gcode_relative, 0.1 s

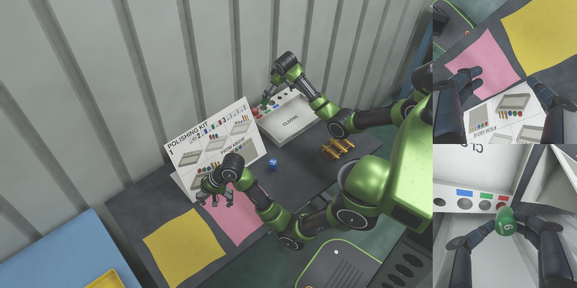R 718 -257 1024, 27 36 -89, -18 93 32, 27, tips 0 -22 144, 12 22 146, -12 22 146. L 525 341 1062, 0 0 -100, 77 64 0, 76, tips 0 47 146, 12 -46 147, -12 -46 147. Base. Camera -19 817 2321, 45 -43 -78, -76 -65 -8

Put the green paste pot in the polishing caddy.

T1 G91 G1 X7.1 Y-2.9 Z-3.7 A-3.0 B1.7 C4.6 S11.9
T2 G91 G1 X0.0 Y0.0 Z0.0 A0.0 B0.0 C0.0 S76.0
